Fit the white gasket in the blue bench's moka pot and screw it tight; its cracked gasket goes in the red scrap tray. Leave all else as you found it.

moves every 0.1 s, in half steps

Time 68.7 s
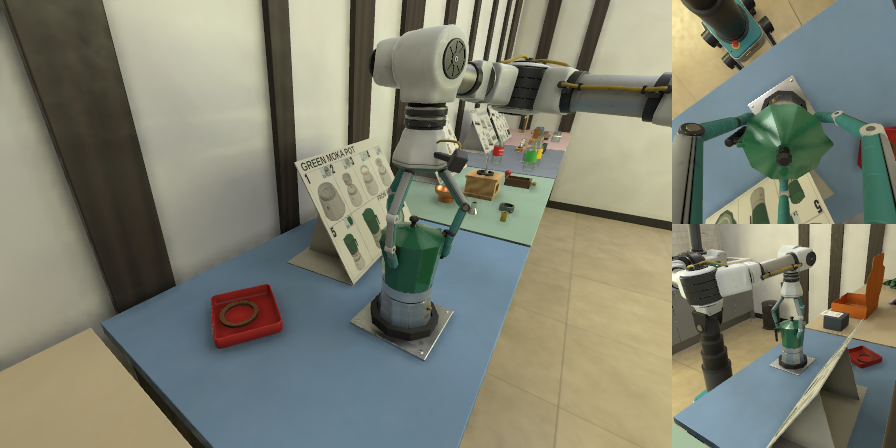C525 R534565368500600500401500516099t500445700i549528700m452527700e599502428

Rt500509500i489494500m510494500
Rt500521498i474485497m525486497
Rt500533495i460476492m538478492
hold
hold
Rt500530495
Ri462475491
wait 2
R501496496500514500500
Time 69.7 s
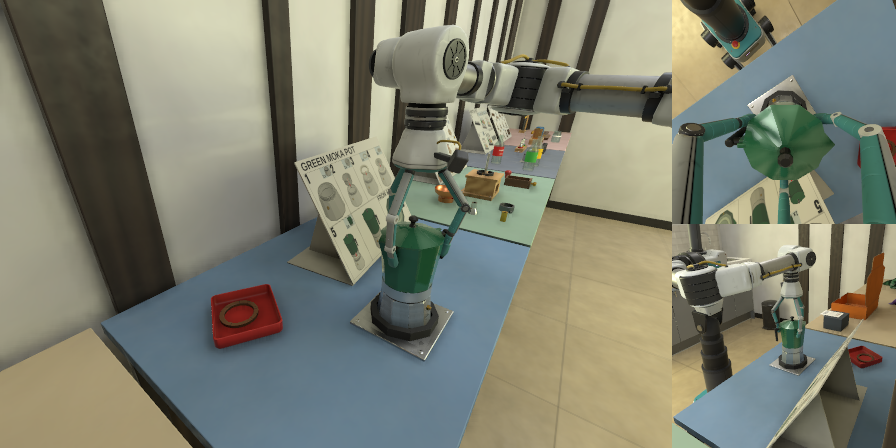C525 R534565368500600500401500516093t500448699i547528699m456526700e599502428

R501496496500532500500
R501496496500558500500e505496504
R501496498500582500500
R499496497500608500500
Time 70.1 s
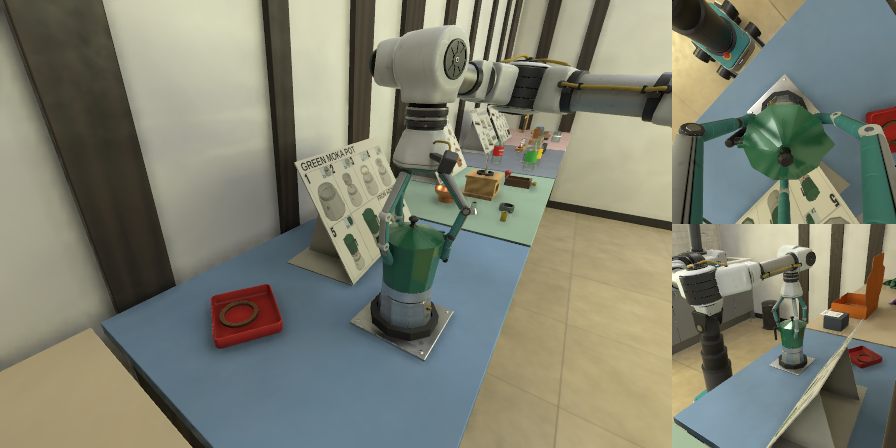C525 R534565368500600500406500535093t500448699i547528700m456526700e599501428

R499496497500628500500
R499498497500640500500
R501498498500646500500e504492501
R501498498500648500500
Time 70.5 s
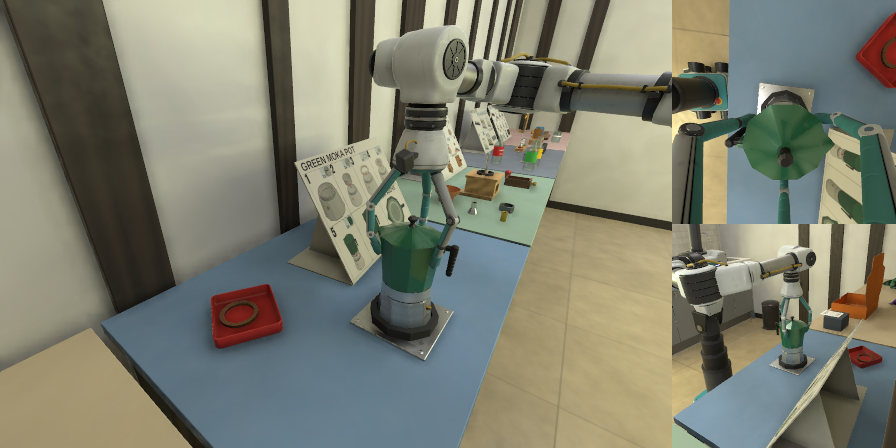C525 R534565368500600500458500591093t500447699i547528699m456526700e599501428

R501498498502648501500i462474492
R501498498502650501500
R501498498502650501500
R501498498500650500500
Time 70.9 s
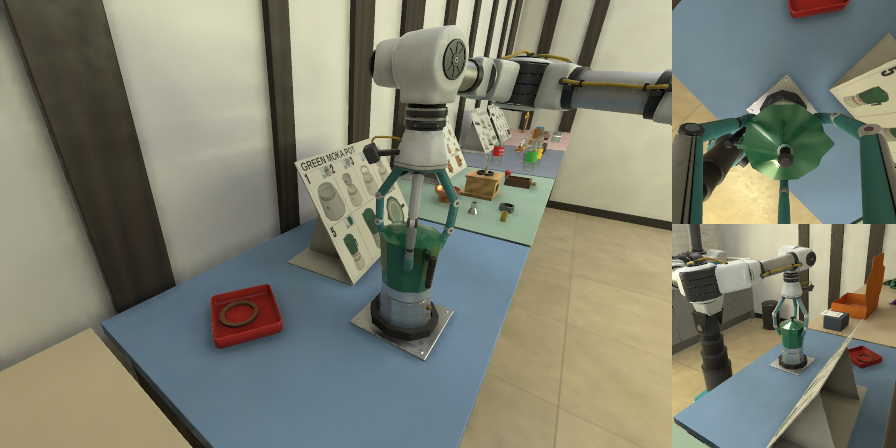C525 R534565368500600500537500593093t500447699i547527700m456526699e599500428

R501498498499648502500e507494505
R501498498501648503500
R501498498502648501500
R501498498502650501500
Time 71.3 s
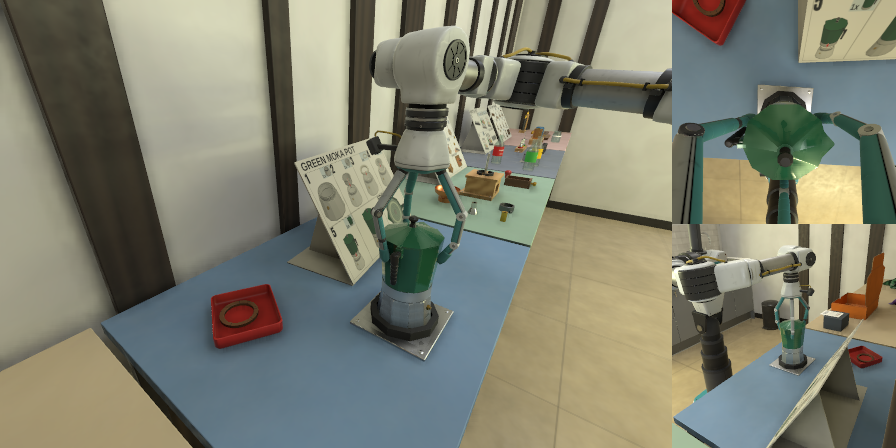C525 R534566368500600500593500537093t500447699i547527700m456526699e599499428

R501498498500648500500
R501498498500640500500e504492501
R501498498500626500500
R501496498502610501500
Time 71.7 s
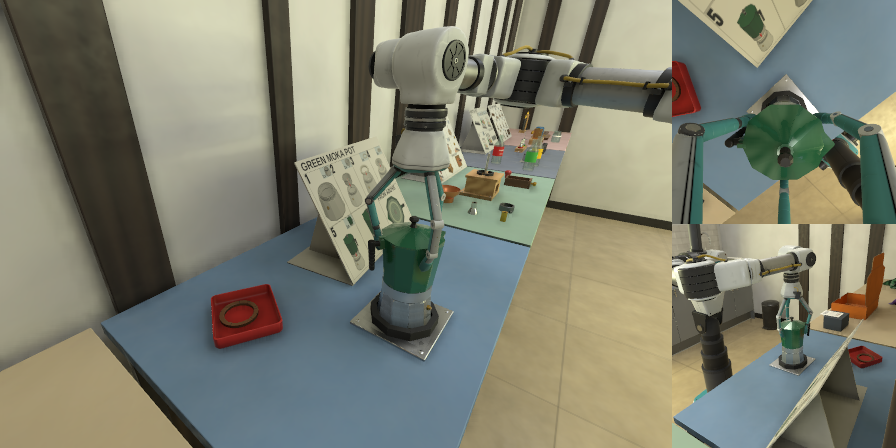C525 R534566368500600500592500461093t500447699i547527700m456526699e600497428

R501496498502592501500
R503496499502578501500
R503496499500566500500
R503496499500562500500
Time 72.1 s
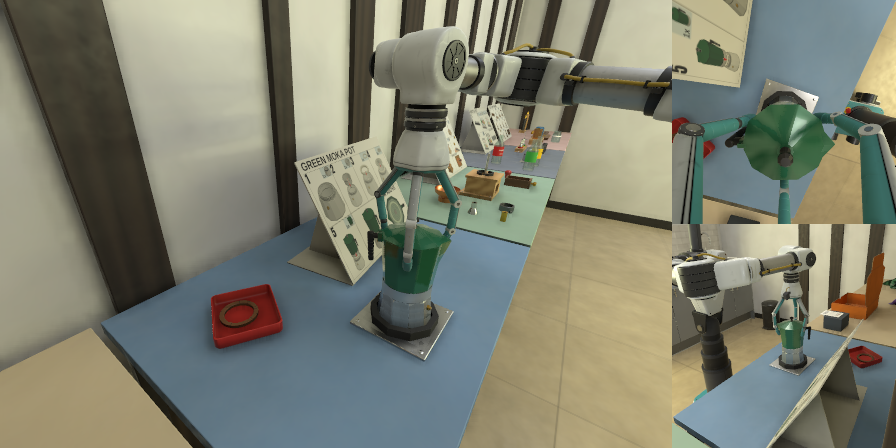C525 R534566368500600500564500424093t500447699i547527700m456526699e600497428

R501496498502558501500
R501496498502558501500i462474491m535477492
R501496498502556501500
R501496498500558500500
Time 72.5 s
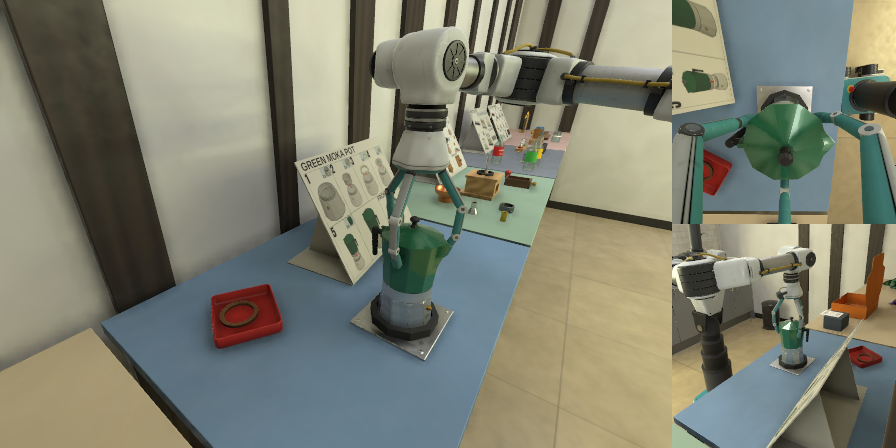C525 R534566368500600500537500407093t500447699i548527699m457527699e600497428

R501496498500558500500
R503496497503558499500i461476492m532476493
R503496497503558499500e502490501
R503496497503560499500i459478492m530474493
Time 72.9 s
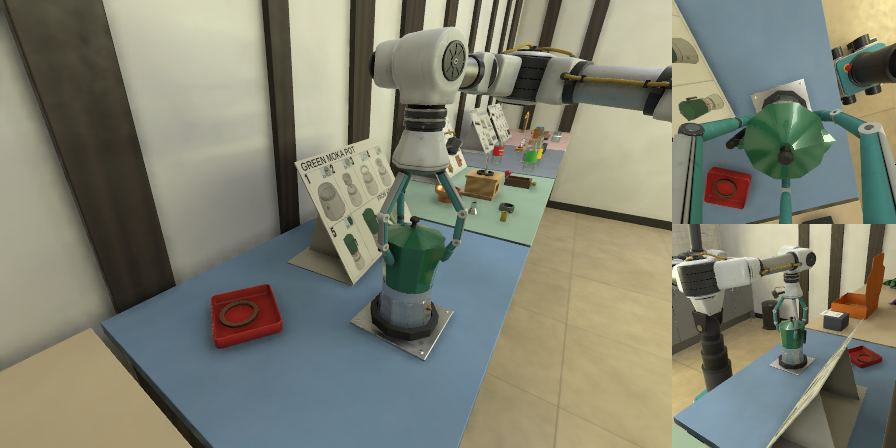C525 R534566368500600500512500401093t500447699i550525699m459528699e600496428

R505496498500560500500i458480492m528473493
R505496498500550500500i456482492m526471493
R505496498501540498500t501531496i455484492m524470493
R506496496503532499500t501531496i453487492m522467493
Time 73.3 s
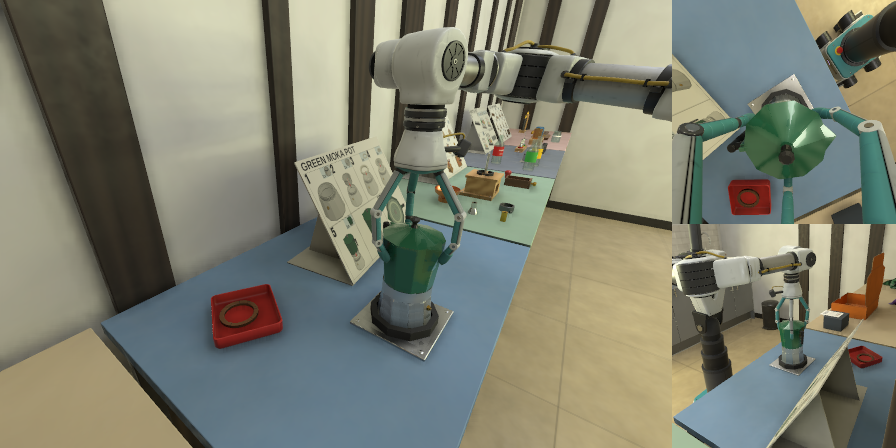C525 R534566369499600499484499401093t500447699i553521699m462531699e600495428

R501498496500494500500t501531496i451487491m521465493
Rt501532496i452490491m522463492
Rt501531496i455492492m526461492
hold
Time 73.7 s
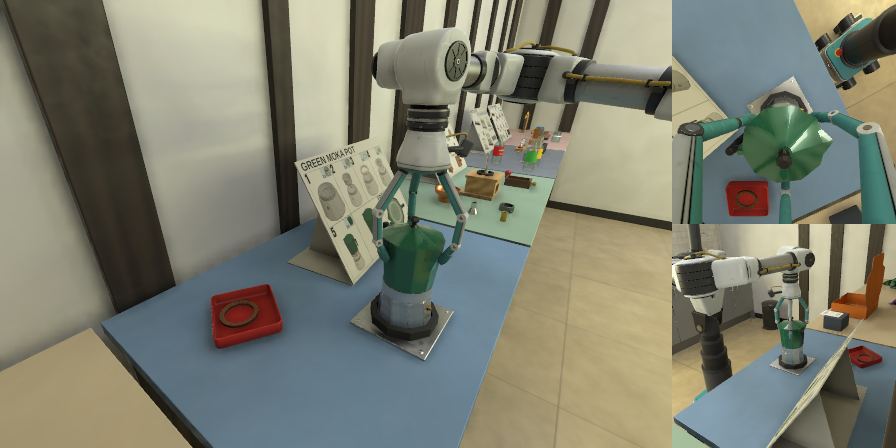C525 R535566368500600499488499401093t500447699i546523699m454529699e601496428

R492496497t501531496i460489493m530463491
hold
hold
R501498498500500500500t501531496i461490493m531463491
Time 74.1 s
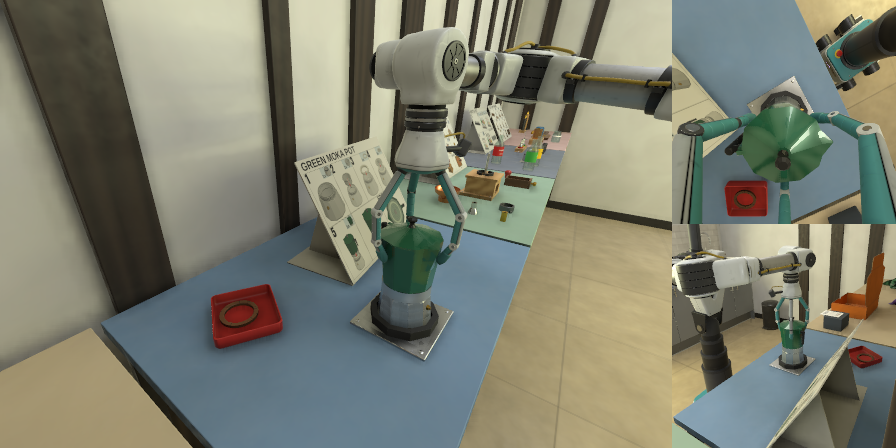C525 R534566368500600499488499401093t500447699i545524699m454528699e600496428

hold
Rt501531496i461491493m530462491
R499498497
R501498498500500500500
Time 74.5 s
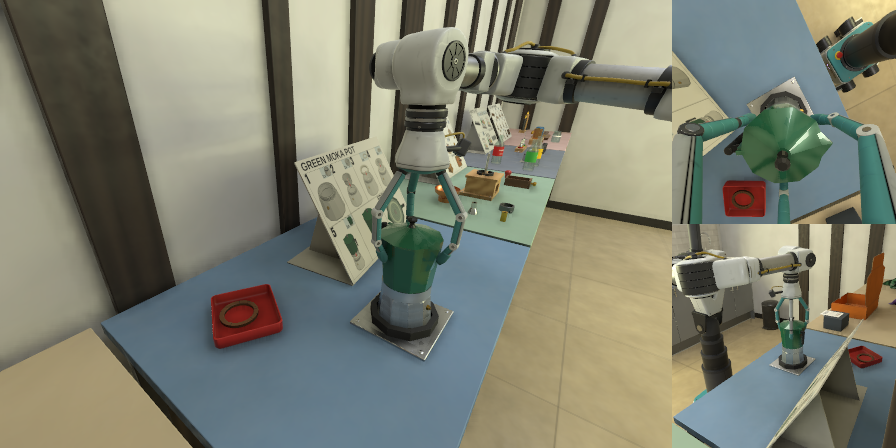C525 R535566368501600499490499400093t500447699i543525699m452527699e600496428

hold
hold
R499498497
Rt501524498i474491496m528478496
Rt500508500i491497500m508490500
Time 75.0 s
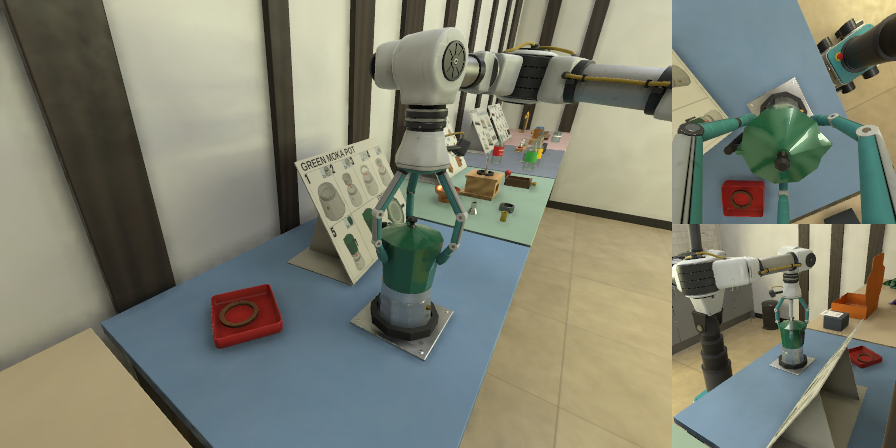C525 R535566368501600499492499400093t500447699i542526699m451528700e600496428

Rt500499500i501500500m499500500
Rt500499500i501501500
Rt500498500i501501500m498500500
Rt500498500i501501500m498500500
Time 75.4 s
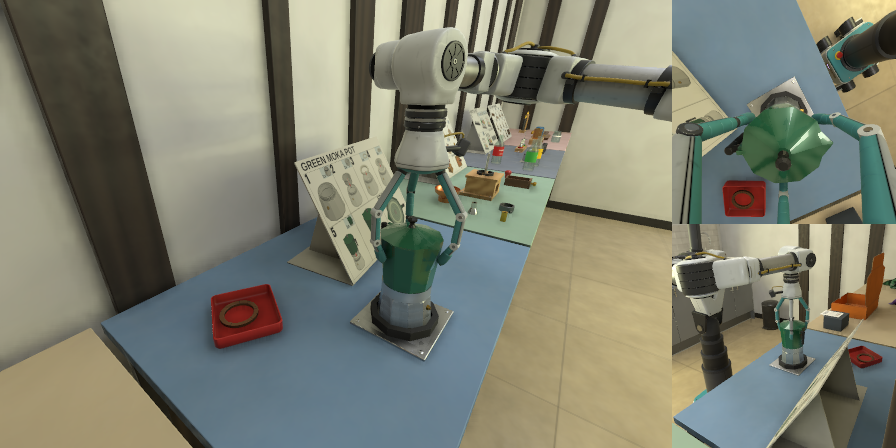C525 R535566368501600499490499400098t500444699i545527700m449528700e600496428

Rt500495500i505503500m495503500
Rt500491500i512506500m491506500
Rt500488501i514507500m490507500
Rm494504500
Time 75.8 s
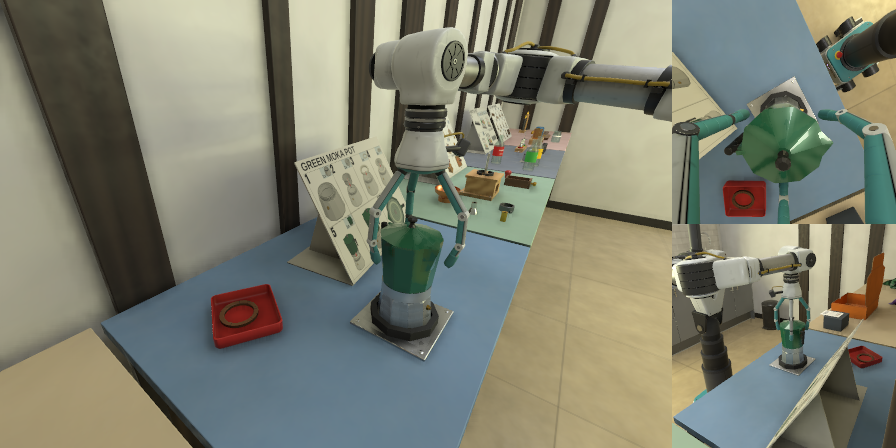C525 R535566368501600499490499401120t500434699i556533700m441534700e600496428

Rm499501500
hold
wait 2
R497474497501506503500t500494500i506503500m495503500
R495446496503506503500t500488500i511506500m490506500
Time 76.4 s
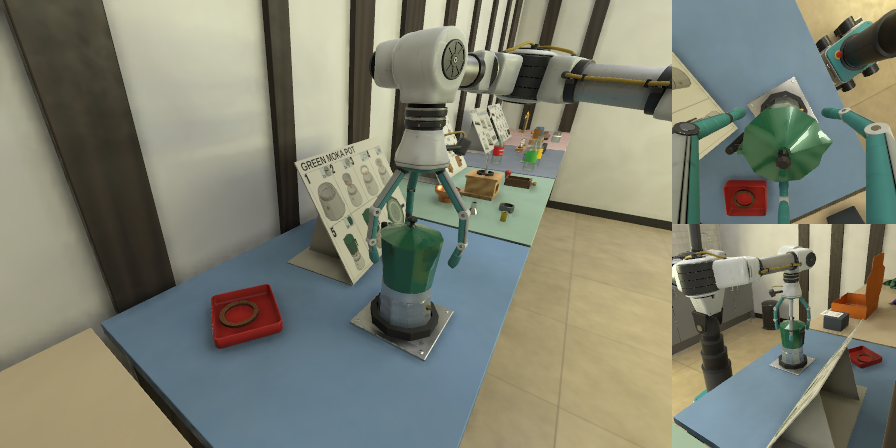C525 R534565368501600499489499401130t500429700i561536700m438535700e600496428

R495410496502506505500t500484500i514508500m486509500
R499388496504502508500t500483500i515509500m485509500
R509376493505500521500t500486500i513507500m487508500
R522374491507500534500
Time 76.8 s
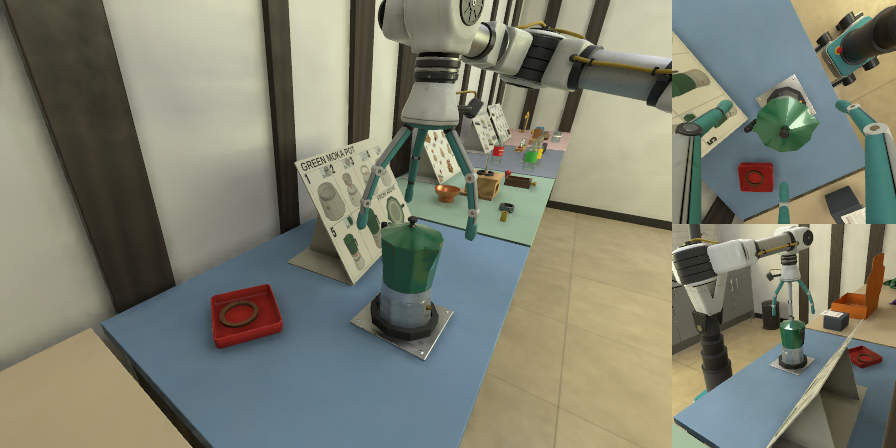C525 R534548368493600501487500401175t500405700i583548700m417548700e601488427

R533388490510500550500
R541404491511500559500
R541420491511500565500
R542428489511500565500
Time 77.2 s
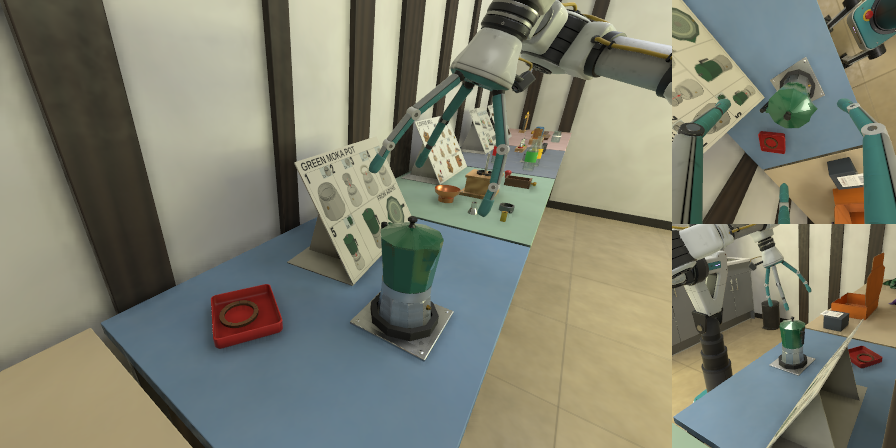C525 R538532368462592507486502401175t500404700i584548700m416549700e614480432

R542432489510500567500e598478530
R540436489511500565500e593480526
R536444489510498556500
R529456491508498545500
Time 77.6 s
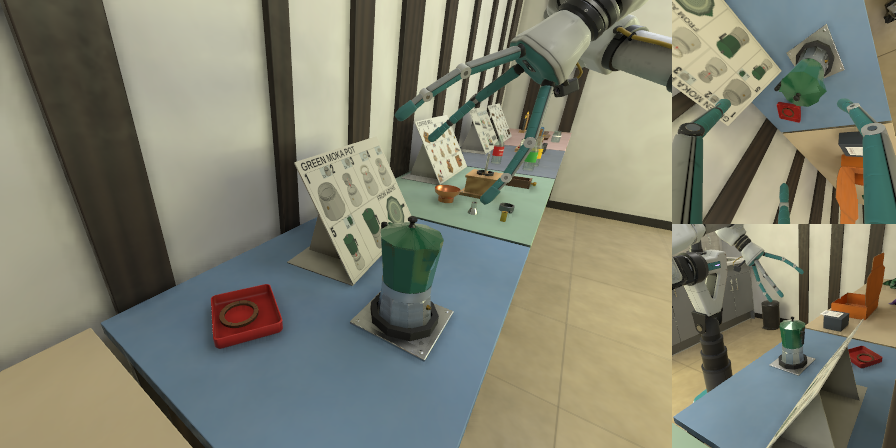C525 R542521367433573512486504401175t500404700i584548700m416549700e628476436

R517472493505498529500
R508486494
hold
hold
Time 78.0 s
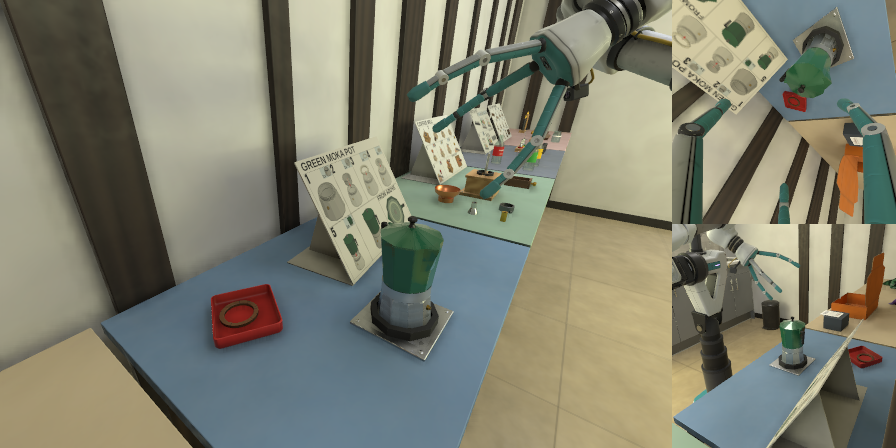C525 R543518367426566513486504401175t500404700i584548700m416549700e632476437

hold
hold
hold
hold
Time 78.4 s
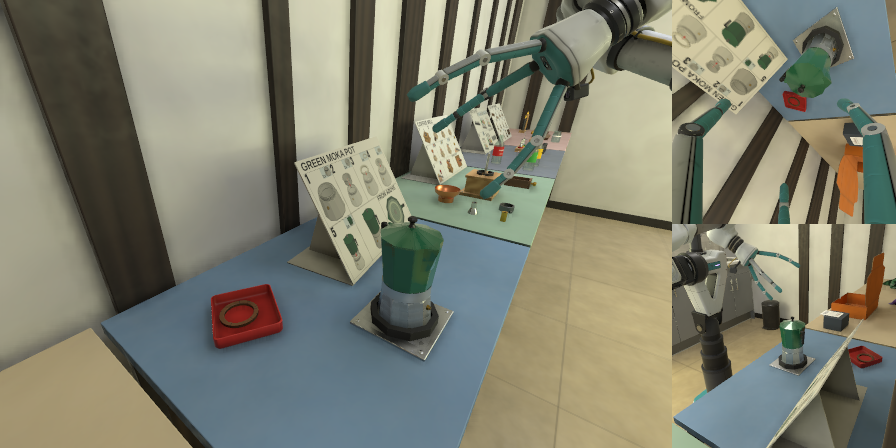C525 R543518366426566513486504401175t500404700i584548700m416549700e632476437

hold
hold
hold
hold
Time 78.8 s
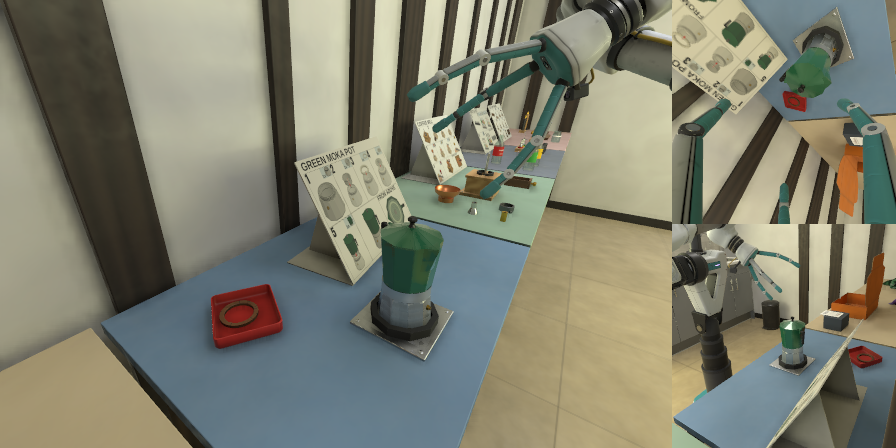C525 R543518366426566513486504401175t500404700i584548700m416549700e632476437

done
